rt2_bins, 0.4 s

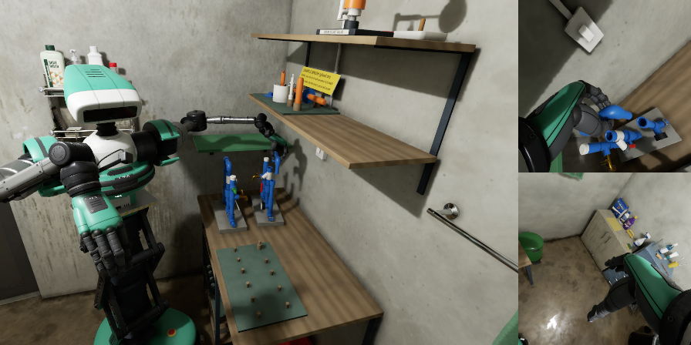R 535 -206 501, 0 0 -100, 100 0 0, 96, tips 15 -12 123, 21 106 124, 4 106 125, -13 107 122, -28 104 102. L 211 747 379, -6 5 -100, -60 -80 -1, 23, tips 15 -26 124, 24 -65 126, 6 -64 125, -10 -43 56, -22 -42 51. Base. Camera 1085 -368 939, -61 68 -42, 72 69 7

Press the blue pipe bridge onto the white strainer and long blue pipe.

0 128 128 128 128 128 128 0 128 128 128 128 128 128 128 128 128 128 128 128 128 128 128 128 112 121 127 130 130 232 128 128 128 128 128 128 128 128 128 128 128 128 128 128 128 128 128 128
